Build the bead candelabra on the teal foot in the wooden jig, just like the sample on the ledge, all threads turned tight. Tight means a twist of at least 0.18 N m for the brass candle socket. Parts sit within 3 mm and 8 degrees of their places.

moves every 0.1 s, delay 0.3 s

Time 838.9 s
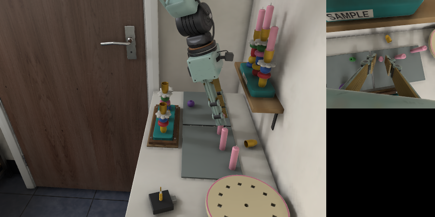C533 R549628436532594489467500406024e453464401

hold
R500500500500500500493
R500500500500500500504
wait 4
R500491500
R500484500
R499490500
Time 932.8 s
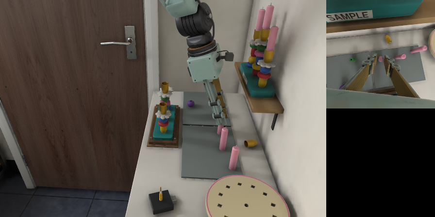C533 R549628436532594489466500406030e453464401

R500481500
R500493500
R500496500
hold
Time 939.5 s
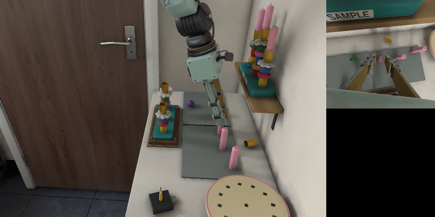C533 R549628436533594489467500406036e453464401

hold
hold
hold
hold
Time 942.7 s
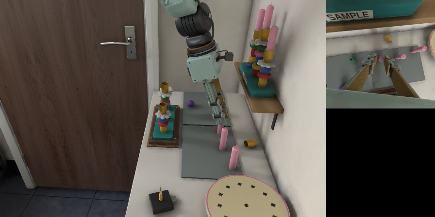C533 R549628436533594489467500406030e453464401

R500481500500500501500
R500493500
hold
hold
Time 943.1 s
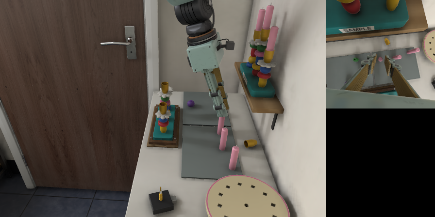C533 R549617436533594489467500406036e449457399

hold
hold
hold
R500515500
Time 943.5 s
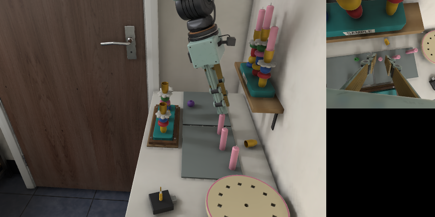C533 R549616436532594489467500406036e449456399

R500529500
R501533500
R500523500
R500510500
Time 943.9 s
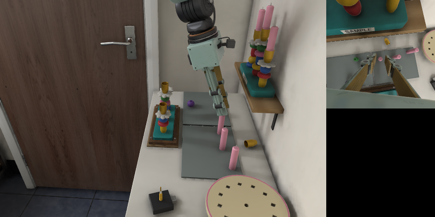C533 R549622436532594489467500406036e451460400

hold
hold
R500500500500500500478
hold
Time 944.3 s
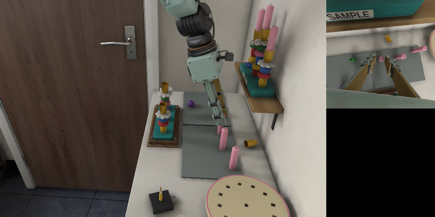C533 R549628436532594488467500406036e453464401

hold
hold
hold
hold
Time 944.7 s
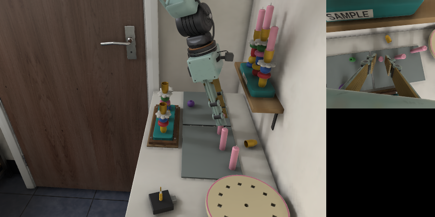C533 R549628436532594488467500406019e453464401

hold
R500500500500500500493
R500500500500500500504
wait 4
R500491500
R500484500
R499490500
R500504500
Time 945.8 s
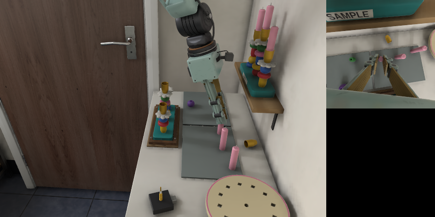C533 R550627436532594488467500406018e452463401

R501512500
R501510500
hold
R500502500
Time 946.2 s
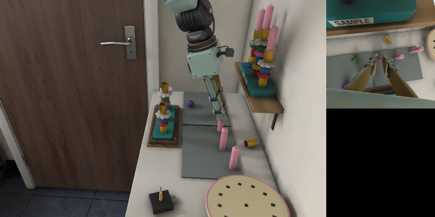C533 R549626436532594488467500406018e452463401

hold
hold
R500500500500500500511
hold
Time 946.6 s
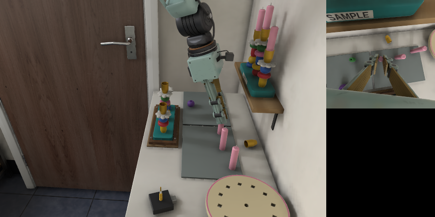C533 R549628436532594488467500406018e453464401

hold
hold
hold
hold
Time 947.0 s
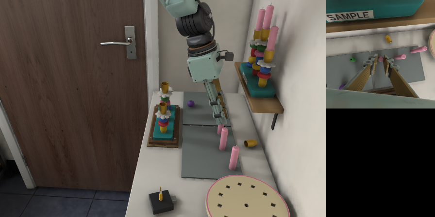C533 R550628436532594488467500406030e453464401

R499483500
R499468500500500500506
R499467500
R500481500
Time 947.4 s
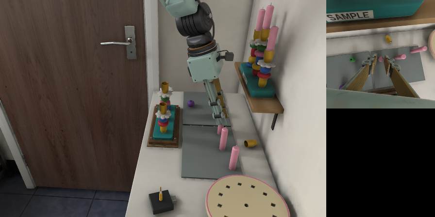C533 R549623436533594488467500406030e452462401

R500493500
hold
hold
hold
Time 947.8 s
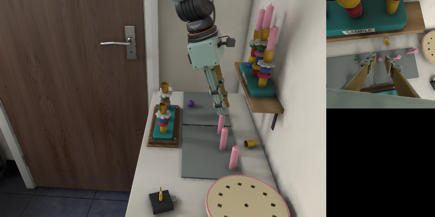C533 R549615436532594489467500406036e449456399

hold
hold
R500515500
R500530500
R501533500
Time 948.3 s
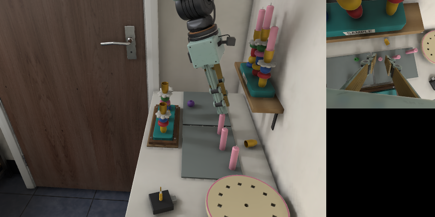C533 R549616436532594488467500406036e449456399

R500522499
R500509500
hold
R500501500
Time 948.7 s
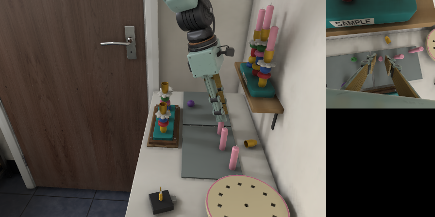C533 R549626436532594488467499406036e452463401

R500500500500500500478
hold
hold
hold
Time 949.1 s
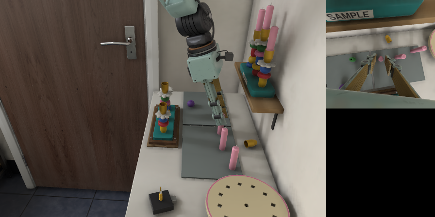C533 R549628436532594488467500406036e453464401

hold
hold
hold
R500500500500500500493
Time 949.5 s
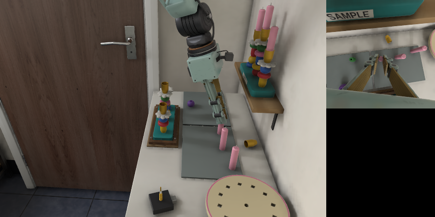C533 R549628436532594488467500406018e453464402

R500500500500500500504
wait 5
R500491500
R500484500
R499490499
R500504500
R501511500
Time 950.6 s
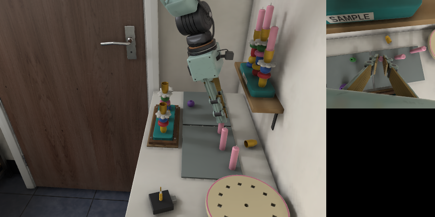C533 R549624436533594489467500406018e452462401

R500510500
hold
R500503500
hold
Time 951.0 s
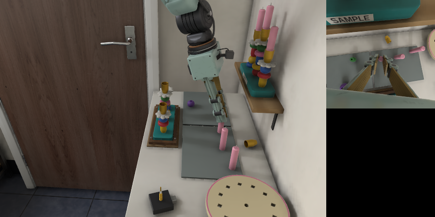C533 R549627436532594488467500406018e452463401

hold
R500500500500500500511
hold
hold
hold
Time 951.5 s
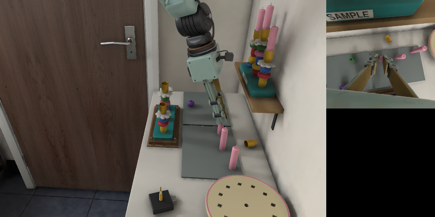C533 R549628436532594488467500406018e453464401

hold
hold
R499483500
R499468500500500500506
R499467500
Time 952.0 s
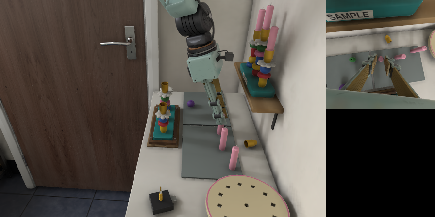C533 R549628436532594488467500406030e453464401

R501481500
R501493500
R500496500
hold
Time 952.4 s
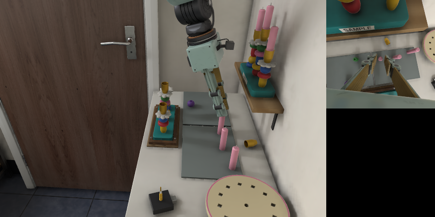C533 R549617436533594489467500406036e449457399

hold
hold
hold
R500516500
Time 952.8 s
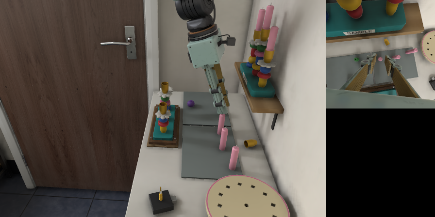C533 R549616436532594488467500406036e449456399

R501530500
R501533500
R500522499
R500510500
hold
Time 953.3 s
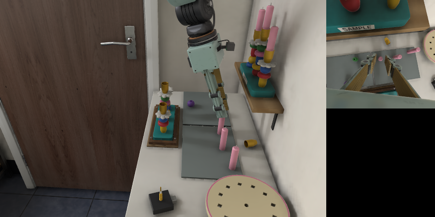C533 R549624436532594488467499406036e452462401

hold
R499499500501500500478
hold
hold
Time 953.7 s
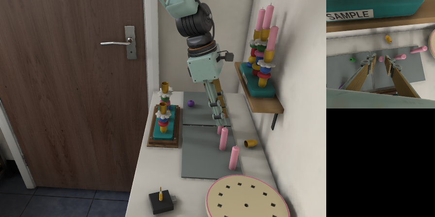C533 R549628436532594488467500406036e453464401

hold
hold
hold
hold
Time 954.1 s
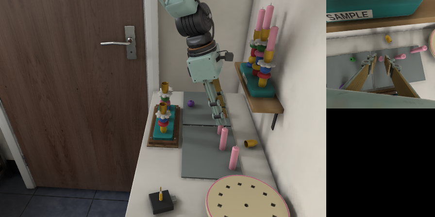C533 R549628436532594489467501406020e453464401

R500500500500500500493
R500500500500500500504
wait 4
R500491500
R500484500
R499490500
R500504500
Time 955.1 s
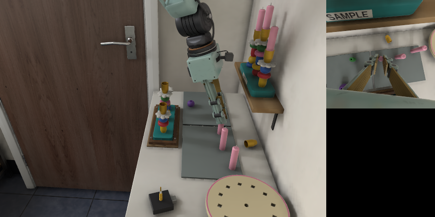C533 R549628436532594489467500406018e452463401

R501512500
R500510500
R500506500
hold
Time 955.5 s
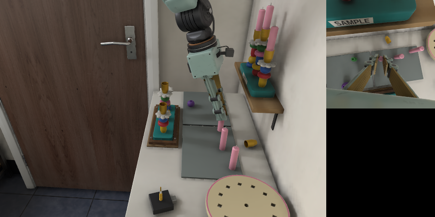C533 R549626436532594489467500406018e452463401

hold
R500500500500500500511
hold
hold
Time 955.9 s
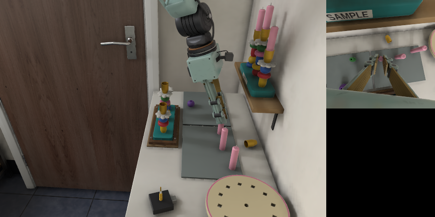C533 R549628436532594489467501406018e453463401

hold
hold
hold
hold
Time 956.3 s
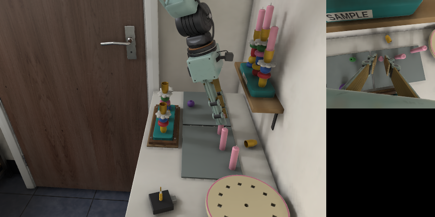C533 R549628436532594489467500406030e453463401

hold
R500483500
R500468500500500500506
R499467500
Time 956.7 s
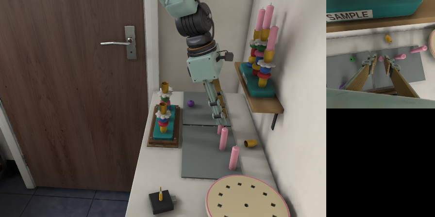C533 R549628436532594489467500406030e453463401

R500481500
R501493500
hold
R500500500
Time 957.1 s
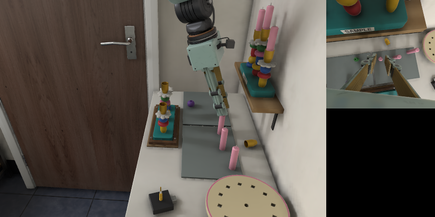C533 R549616436533594489467501406036e449456399

hold
R500499500
hold
hold
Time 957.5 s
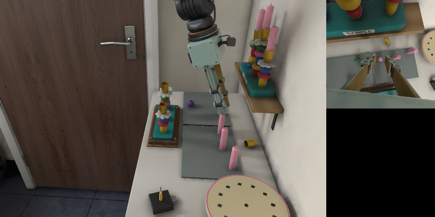C533 R549616436532594489467500406036e449456399

R500516500
R500530500
R501533500
R500522499500500500500
R500510500
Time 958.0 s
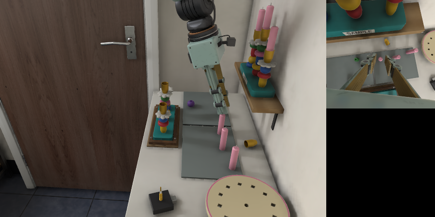C533 R549620436532594489467500406036e451460400

R500504500
hold
R500500500500500500478
hold
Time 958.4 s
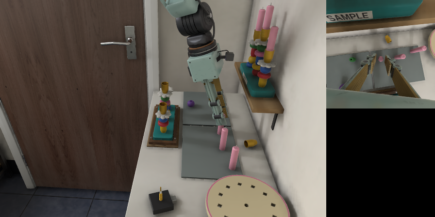C533 R549628436532594489467500406036e453464401

R500500500
hold
hold
hold
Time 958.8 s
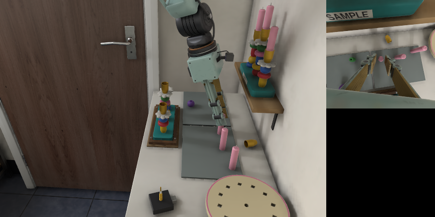C533 R549628436532594489467500406024e453464401

R500500500500500500493
R500500500500500500504
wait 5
R500491500
R500484500
R499490500
R500504500
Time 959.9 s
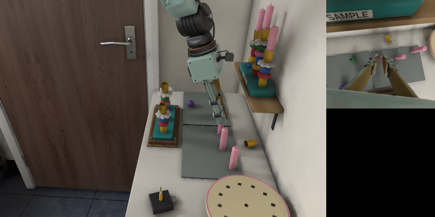C533 R549628436532594489467500406018e452463401

R501512500
R500510500
R500506500
hold
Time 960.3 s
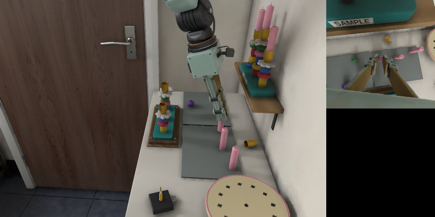C533 R549626436532594489467500406018e452463401

hold
hold
R500501500500500500511
hold
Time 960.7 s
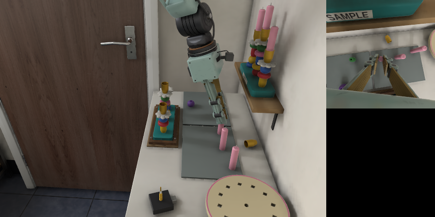C533 R549628436532594489467500406018e453464401

hold
hold
hold
hold
hold
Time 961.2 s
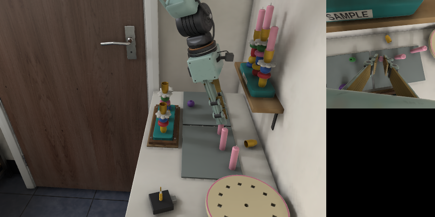C533 R549628436532594489467500406030e453464401

hold
R500482500
R500467500500500500506
R499466500
R500481501
R500493500
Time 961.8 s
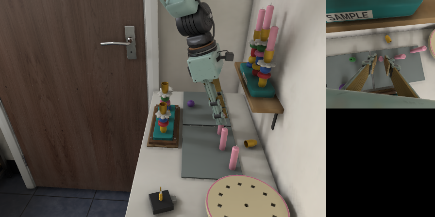C533 R550623436532594489467500406030e450459400

hold
hold
hold
hold
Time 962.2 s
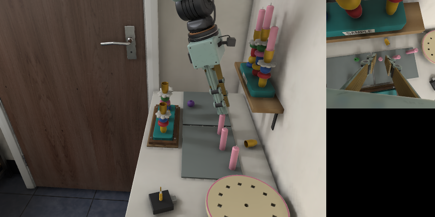C533 R549616436532594489467500406036e449456399

hold
R500516500
R500530500
R501533500
R500522500
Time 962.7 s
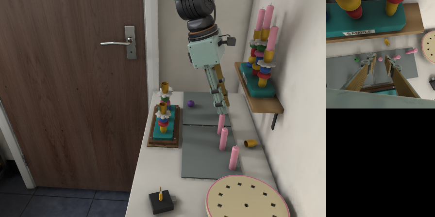C533 R549616436532594489467500406036e449458399

R500510500
hold
hold
R500499500500500500478
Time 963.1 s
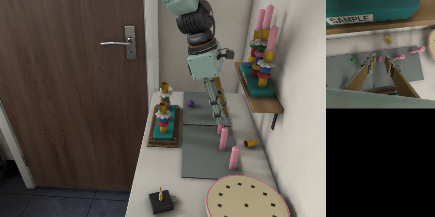C533 R549628436532594489467500406036e453464401

hold
hold
hold
hold
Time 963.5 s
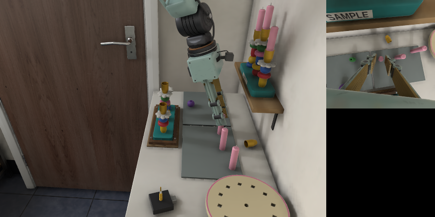C533 R550628436532594489467500406034e453464401

hold
R500500500500500500493
R500500500500500500504
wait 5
R500491500
R500484500
R499490500
